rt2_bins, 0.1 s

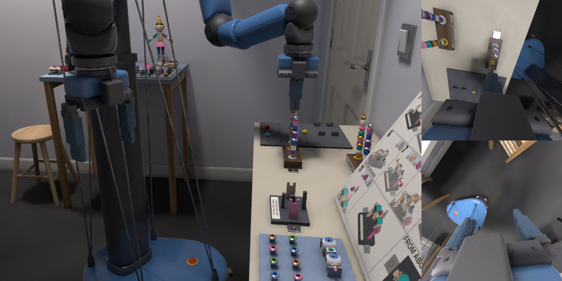R 373 -410 167, 0 0 -100, 0 -100 0, 94. L 494 90 145, 0 0 -100, -86 -51 0, 0. Base. Camera 887 -777 403, -57 74 -36, 80 61 -1

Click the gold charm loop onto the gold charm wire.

0 128 128 128 128 128 128 0 128 128 128 128 128 128 216 128 128 128
